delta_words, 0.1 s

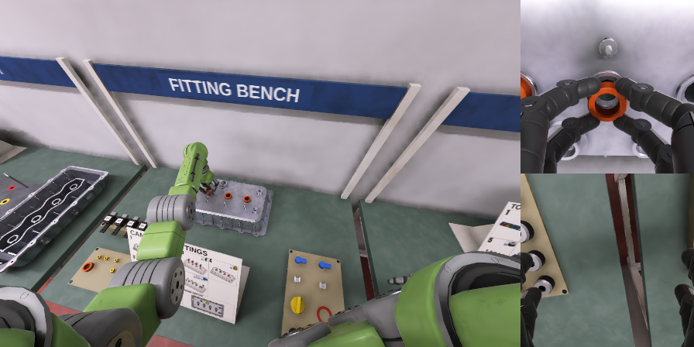R 485 645 68, 0 100 0, -93 0 36, 126, tips 18 -74 147, 18 74 147, -18 74 147, -18 -74 147. L -262 718 528, 0 100 0, -98 0 21, 12, tips 19 14 146, 18 -14 146, -18 -14 146, -18 14 146. Base. Head -4 48. Camera 813, 0 75 67, 100 0 0

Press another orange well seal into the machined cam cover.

R right 0 tipaway 0i500500500m500500500 L down 13 tipaway 0 close 12t500496498i501507497m501507497r501493497 B500500500
